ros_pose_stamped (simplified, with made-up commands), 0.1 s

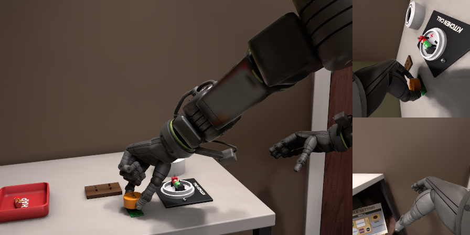R 382 -65 828, 60 53 -60, 73 -68 12, 81, tips 13 -10 103, 18 89 104, 3 90 105, -11 90 102, -24 88 86. L 542 362 884, 30 48 -82, -84 54 0, 18, tips 13 -16 105, 13 -57 106, 5 -37 62, -8 -34 55, -18 -33 50. Base. Camera 174 963 1207, 42 -87 -26, -90 -43 -2
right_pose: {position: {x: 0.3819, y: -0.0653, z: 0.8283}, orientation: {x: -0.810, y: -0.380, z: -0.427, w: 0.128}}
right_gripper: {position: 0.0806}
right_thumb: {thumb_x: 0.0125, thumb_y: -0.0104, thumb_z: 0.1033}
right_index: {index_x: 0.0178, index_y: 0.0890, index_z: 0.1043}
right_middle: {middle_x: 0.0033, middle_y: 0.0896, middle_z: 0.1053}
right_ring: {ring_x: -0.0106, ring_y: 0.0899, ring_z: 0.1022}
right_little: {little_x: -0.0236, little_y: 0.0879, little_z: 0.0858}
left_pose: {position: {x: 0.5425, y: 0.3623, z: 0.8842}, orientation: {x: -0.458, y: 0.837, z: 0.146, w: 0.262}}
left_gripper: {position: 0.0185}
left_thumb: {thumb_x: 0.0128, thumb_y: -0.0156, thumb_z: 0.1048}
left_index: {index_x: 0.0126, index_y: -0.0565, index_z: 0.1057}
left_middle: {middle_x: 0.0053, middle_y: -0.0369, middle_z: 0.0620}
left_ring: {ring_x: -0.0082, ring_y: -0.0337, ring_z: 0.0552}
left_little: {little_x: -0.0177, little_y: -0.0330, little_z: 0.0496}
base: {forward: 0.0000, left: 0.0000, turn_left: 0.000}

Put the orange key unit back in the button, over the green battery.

right_pose: {position: {x: 0.3819, y: -0.0651, z: 0.8284}, orientation: {x: -0.810, y: -0.380, z: -0.428, w: 0.128}}
left_pose: {position: {x: 0.5410, y: 0.3592, z: 0.9078}, orientation: {x: -0.459, y: 0.837, z: 0.146, w: 0.262}}
left_gripper: {position: 0.0028}
left_thumb: {thumb_x: 0.0138, thumb_y: -0.0282, thumb_z: 0.1019}
left_index: {index_x: 0.0147, index_y: -0.0447, index_z: 0.1018}
left_middle: {middle_x: 0.0052, middle_y: -0.0370, middle_z: 0.0596}
left_ring: {ring_x: -0.0082, ring_y: -0.0337, ring_z: 0.0531}
left_little: {little_x: -0.0177, little_y: -0.0330, little_z: 0.0477}
